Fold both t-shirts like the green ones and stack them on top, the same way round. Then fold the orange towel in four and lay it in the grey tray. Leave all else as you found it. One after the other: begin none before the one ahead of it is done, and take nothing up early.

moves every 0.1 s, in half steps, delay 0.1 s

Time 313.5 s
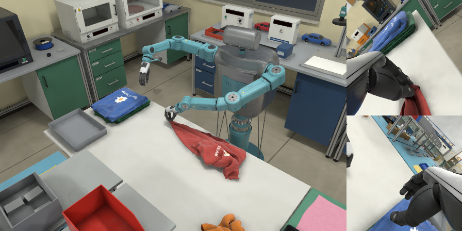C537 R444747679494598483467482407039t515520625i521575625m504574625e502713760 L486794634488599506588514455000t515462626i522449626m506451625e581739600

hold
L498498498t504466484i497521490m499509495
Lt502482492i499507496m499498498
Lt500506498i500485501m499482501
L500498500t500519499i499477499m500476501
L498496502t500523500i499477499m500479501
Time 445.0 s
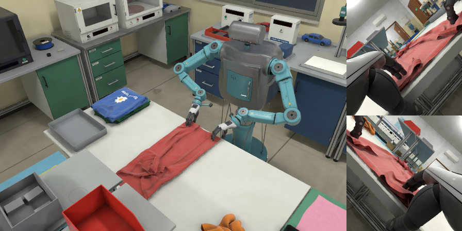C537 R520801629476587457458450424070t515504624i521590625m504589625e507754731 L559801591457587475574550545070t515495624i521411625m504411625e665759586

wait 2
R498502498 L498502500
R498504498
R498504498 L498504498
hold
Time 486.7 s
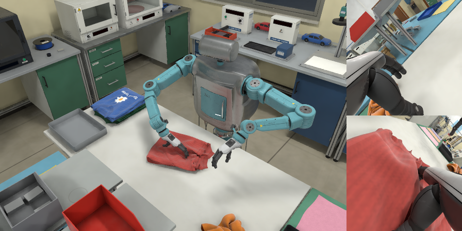C537 R494800562502600498584497446096t515463605i521630607m504630608e459739642 L551761502479596485578526556074t515498624i521409625m504409625e653717532

R516510517504462503500i500499500
R516510517504464503500m502497503
R516510517503464505500
R514510516503464505500t499500500
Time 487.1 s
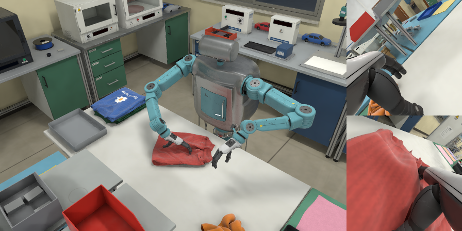C537 R497800565503600498595497470096t515463605i521630607m504630608e461740639 L551761502479597485578526556074t515498624i521409625m504409625e653717532

R512510516503466505500
R512510516503468505500
R512510516503468505500
R510510514501470504500
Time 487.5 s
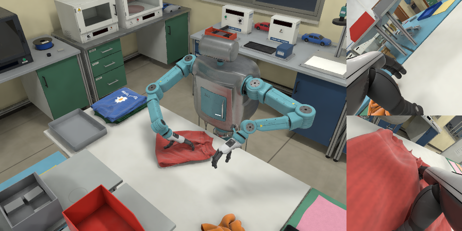C537 R500800568503600499600497493096t515463605i521630607m504631608e464740635 L551761502479597485578526556074t515498624i521409625m504409625e653717532

R510510514501470504500i499500501
R510510514501472504500
R510508512501474504500
R508510511501474504500
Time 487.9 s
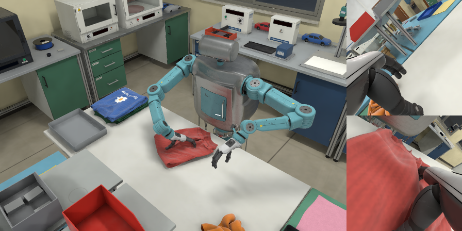C537 R502801571503600499599497513096t515463605i521630607m504631608e466740632 L551761502479597485578526556074t515498624i521409625m504409625e653717532

R508510511501476504500i500499500m502496502
R506510511501478504500
R505510509501482506500i501499500
hold
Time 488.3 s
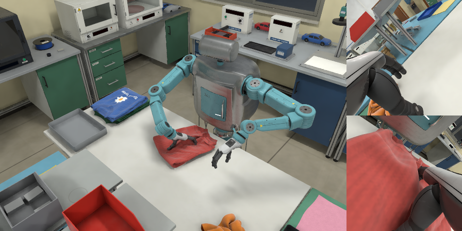C537 R504801572503600500596497528096t515463605i521630607m504630608e468740630 L551761502479596485578526556074t515498624i521409625m504409625e653717532

R502508502501496504500
R500510502
hold
hold
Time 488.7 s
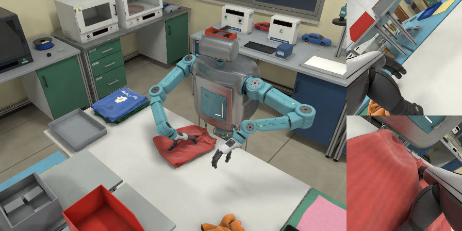C537 R504801573503600500595497532096t515463605i521629607m504630608e469740629 L551761502479596485578526556074t515498624i521409625m504409625e653717532

Rm502497503
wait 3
R501510504499494504500i500501500
R507510509499488506500
R514510516501482508500
R519510521501478508500i500499501
R524510524499476508500
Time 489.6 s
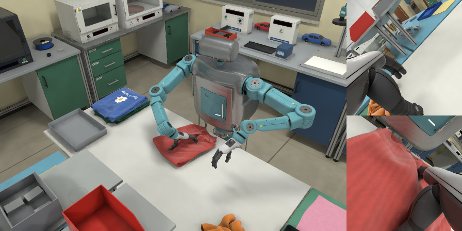C537 R506800574502600500593498538096t515463605i521631607m504631608e469740629 L551761502479597485578526556074t515498624i521409625m504409625e653717532

R528510529499474508500
R531510531499474508500
R533512534499476508500t500501501i500499500
R533512536499480506500t501501501
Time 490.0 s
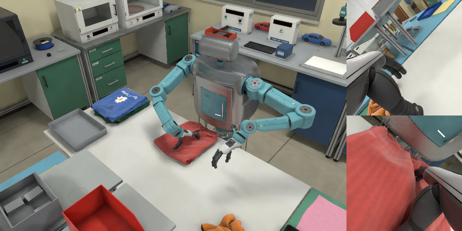C537 R511800580501600500585499553096t514463605i521630607m504631608e469741628 L551761502479597485578526556074t515498624i521409625m504409625e653717532

R533510536499488506500
R531510533
R529510531
R526510528t500500501
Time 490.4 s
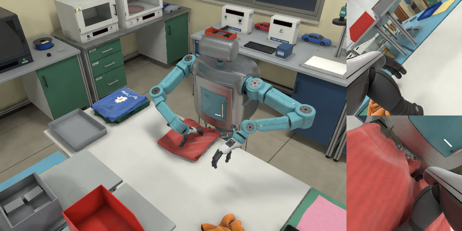C537 R518800586501600501580499560096t515463605i521630607m505630608e469742630 L551761502479597485578526556074t515498624i521409625m504409625e653717532

R523510524499500506500m500497503
R517510519
hold
R503510505497500506500
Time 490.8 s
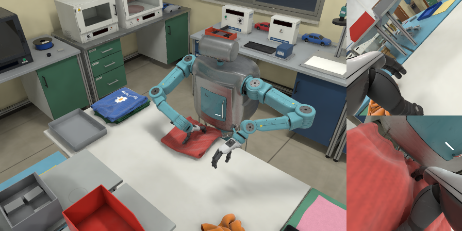C537 R523800591501600501580499560096t515463606i521629607m505630608e468744632 L551761502479597485578526556074t515498624i521409625m504409625e653717532

Rm500497503
hold
Rt501501500m499496503
hold
Ri499500500
R498510500
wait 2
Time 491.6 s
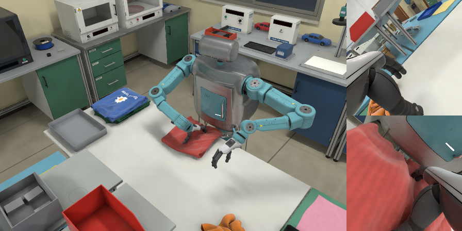C537 R523800592501600501580498560096t516464606i521630607m504631608e468744632 L551761502479597485578526556074t515498624i521409625m504409625e653717532

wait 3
R500510500497502508500i501500500
R502510502497506508500t500500501m499496504
R503510505497510508500
R505510505497514508500
R507510507497516508500i500500501m498495504
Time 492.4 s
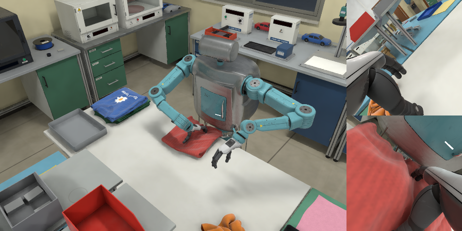C537 R524800592500600501583499556096t515464607i522630607m505631608e467744633 L551761502479597485578526556074t515498624i521409625m504409625e653717532

R509510508495518507500
R509510509497518508500t500500499i499500501
R509510509497516508500
R509510508497514506500
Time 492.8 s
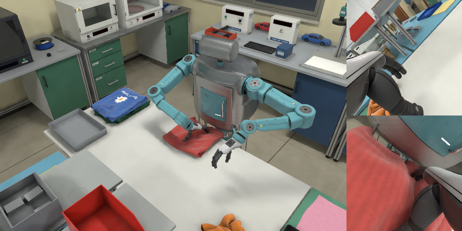C537 R526800594500600500589500546096t515464606i521630607m505632608e465745636 L551761502479596485578526556074t515498624i521409625m504409625e653717532

Ri500499500m498494504
hold
Rm498493504
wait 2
Rm498494503
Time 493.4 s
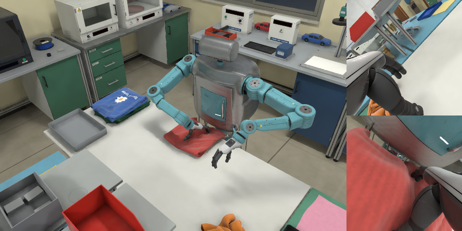C537 R527800595501600500591499542096t515463606i521630607m504631608e465746638 L551761502479596485578526556074t515498624i521409625m504409625e653717532

hold
Ri500500499
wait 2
R498486500499502508500m498494504 L500500498
R500464500499504508500 Lt500505500i500494500m500494500
R500452498499504508500
R502452500499504504500m501502499 L500498500500498498500
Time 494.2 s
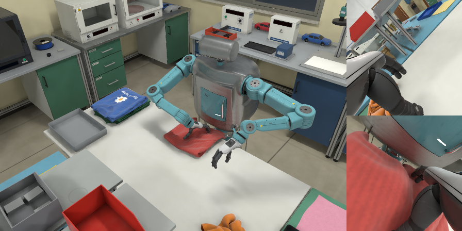C537 R527797595499600499591502541096t515464606i521630606m502626611e464744637 L551761501479597485578526556075t515499624i521408625m504408625e653717532

R500460498500512502500m502505497 Lt500502500
R496468497500520500500i500500501 L500500500498500500500
R492474497500524500500m501503498 L498502502
R489476494498526500500 L497502504
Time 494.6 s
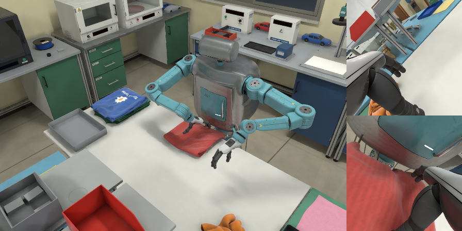C537 R527788595497600499594503533096t515464606i521630606m504629609e462740638 L551761501479597484578526557085t515503624i521403625m504403625e653717532

R483478491498528500500 L497502506
R479480491500530500500e480484521 L495502505500500502500
R476482488500530500500e480482523 L495502507
R472482485498532500500 L493502507
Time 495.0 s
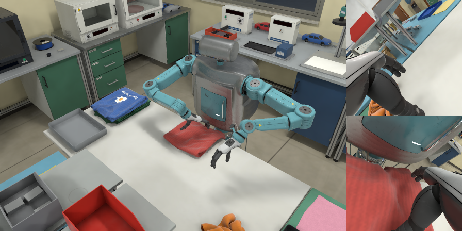C537 R523783593496600499599504513096t515464606i521630607m504630608e458737642 L550761502479596484578527557085t515503624i521403625m504403625e652717532

R470484485498532500500 L493500507
R470486487498532500500 L492502509
R470486487498534500500 L492502509
R472488487498536498500 L492502511498500502500
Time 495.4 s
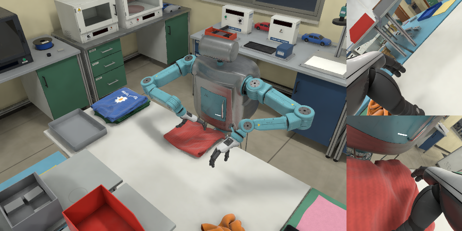C537 R517779590496600499599504489096t515464606i521630607m504630608e454735648 L549761504478596484578527557085t515503624i521403625m504403625e651718531

R471490489499536496500 L490502513497502504500
R473490492497536495500 L488504514497502504500
R473490494495536495500 L487506516497502504500
R471492493493536495500 L485506520497502504500
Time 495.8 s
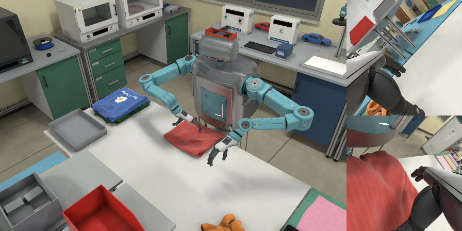C537 R511777588498600498593501463096t515464606i521630607m504630608e451734655 L547762506476596483578529556085t515503624i521403625m504403625e650719530

R471492493493536495500 L482508521497502504500
R473492494495536495500 L480508523497500504500
R473492494495538493500 L480510525497500504500
R470494495495538493500e494494538 L480510525497502506500e483506491
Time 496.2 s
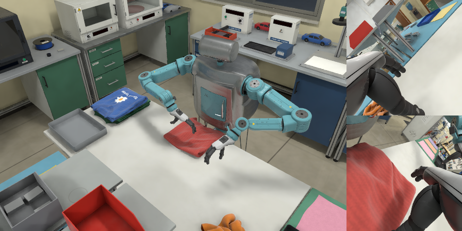C537 R505775586501600494580495440096t515464606i521630607m504630608e449734664 L543763511474595481577532554085t515503624i521403625m504403625e648721529

R470496495495538495500 L477510527497502506500
R472496496493538495500 L477508527497502504500
R472498496491536494500 L477512527497502504500
R472498496491536494500 L477510527497502506500
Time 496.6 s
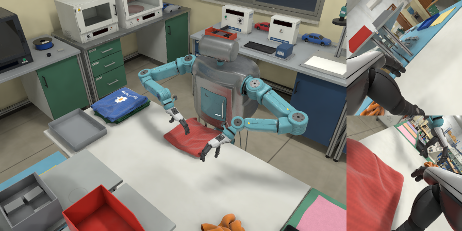C537 R499774585503599489559489420096t515464606i521630607m504630608e448733671 L538765517470593479577536553085t515503624i521403625m504403625e644723527

R472498496488534496500 L477510531497502506500
R472500496486534498500 L475510530495502507500
R472502496484534497500 L473512532495502507500
R474500496484534497500 L472510534495502507500
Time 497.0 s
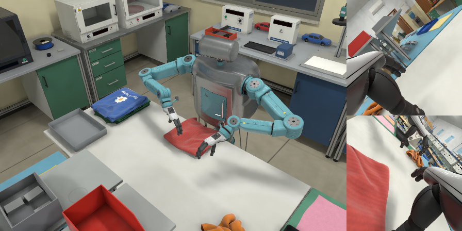C537 R493773583502598480536480409096t515464606i521630607m504630608e449736679 L533768523466591477576541550085t515503624i521403625m504403625e638728525

R474500496486534498500 L473510532497502506500
R476500496486532498500 L473510532497502506500
R478500499484530497500 L475512530495502505500
R480502499484530497500 L475510530495502505500e468524497
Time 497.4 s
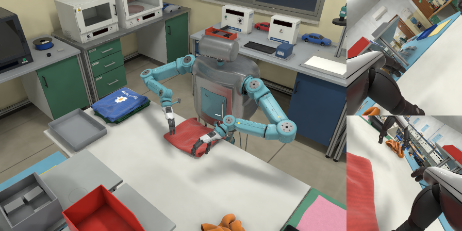C537 R488773582498595469512470406096t515464606i521630607m504630608e451741684 L527770529461589475575546548085t515503624i521403625m504403625e631734524

R482500499486530500500 L477510529497502508500e468522499
R484500499486528502500 L477508527497502508500
R486502500483526503500 L480510525495502507500
R486502500483526503500 L480508523495500507500
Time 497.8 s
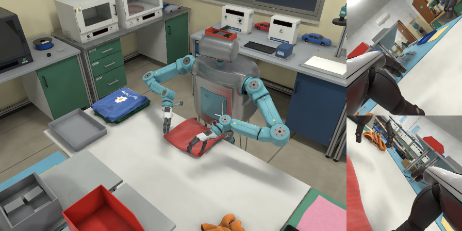C537 R483773581492591460491459409096t515464606i521630607m504630608e454748687 L521772536457586473573551546085t515503624i521403625m504403625e625740524

R488502502483524503500e519530505 L482508523497500506500
R488504502485522506500e519528505 L482508521497502506500
R490504500487522506500e522532501 L485508520495502505500
R492502501487520504500 L485508520495500505500
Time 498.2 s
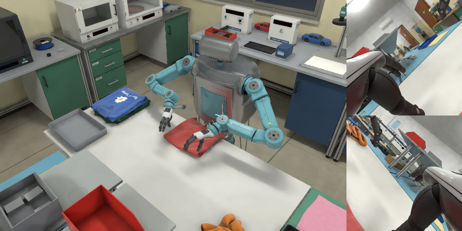C537 R480773581481586452477448417096t515464606i521630607m504630608e459755689 L517773540452583471571556543085t515503624i521403625m504403625e619745525

R494504501487518504500 L487506518497500506500
R494506501487518504500 L487506516497502506500
R494504501489516504500 L488506514497502506500
R494502501491514503500 L490506513
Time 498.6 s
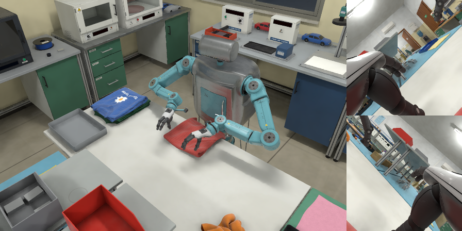C537 R478774581472580447467440427096t515464606i521630607m504630608e464761689 L514774544449580469569560541085t515503624i521403625m504403625e616749527

R496502501 L495502507500500502500
R500502500498504502500
L500500500
hold
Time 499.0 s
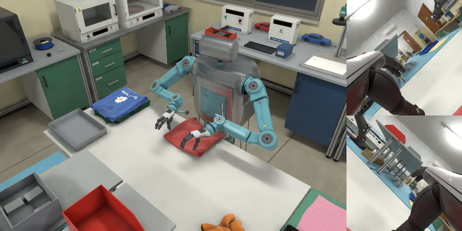C537 R477774582467577446463437432096t515464606i521630607m504630608e466764688 L513775546447579468568561541085t515503624i521403625m504403625e614751527

hold
Rt500502503i500497503m500499501
Rt501508508i500490509m500494506
Rt501516513i500483513m500487511
Rt499520514i500480514m500485513
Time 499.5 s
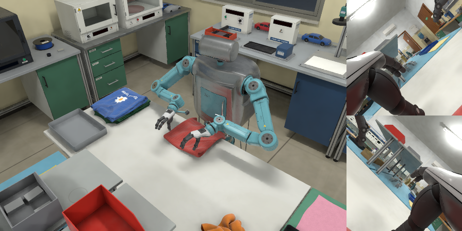C537 R477774581467577446463436432096t515466609i521627610m504629610e467765688 L513775546447579468568561541085t515503624i521403625m504403625e614751527

Rt501517510m500483511
Rt502510505i500491505m500487507
Rt500505502
hold
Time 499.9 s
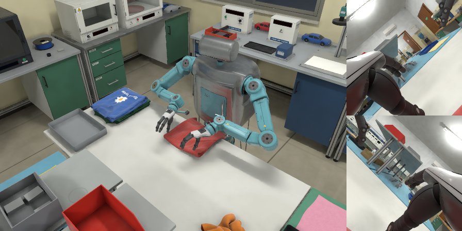C537 R477774581467577446463436432096t516486622i521608623m504610624e467765688 L513775546447579468568561541085t515503624i521403625m504403625e614751527

B499500500
B494500500
B484500500
B473500500
